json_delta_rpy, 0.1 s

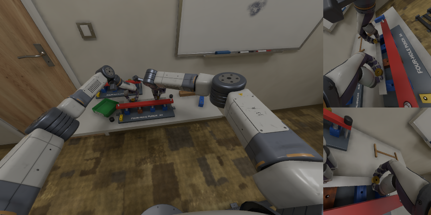R 715 -77 56, 0 0 -100, 88 -47 0, 19, tips 15 30 124, 23 63 125, 7 64 125, -10 40 60, -21 40 54. L 716 83 55, 0 0 -100, -27 96 0, 18, tips 16 -29 124, 24 -64 125, 6 -62 124, -10 -41 60, -21 -39 55. Base. Head -9 44. Camera 131 -13 517, 71 -12 -69, -16 -99 0

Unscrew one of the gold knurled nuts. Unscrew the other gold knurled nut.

{"right": {"grip": 0.04, "thumb": {"thumb_x": 0.0, "thumb_y": -3.1, "thumb_z": 1.0}, "index": {"index_x": 0.0, "index_y": 1.9, "index_z": 0.1}, "middle": {"middle_x": 0.2, "middle_y": 3.0, "middle_z": 0.1}, "little": {"little_x": 0.0, "little_y": 0.5, "little_z": -1.3}}, "left": {"position": {"x": -0.1, "y": 0.2, "z": -0.5}, "rotation": {"roll": 0.0, "pitch": 0.0, "yaw": 0.5}, "grip": 0.04, "thumb": {"thumb_x": -1.1, "thumb_y": 2.1, "thumb_z": 1.0}, "index": {"index_x": 0.0, "index_y": -1.6, "index_z": 0.9}, "middle": {"middle_x": 0.1, "middle_y": -2.4, "middle_z": 0.2}, "ring": {"ring_x": 0.0, "ring_y": -0.1, "ring_z": -1.5}, "little": {"little_x": -0.4, "little_y": -1.1, "little_z": -0.4}}}
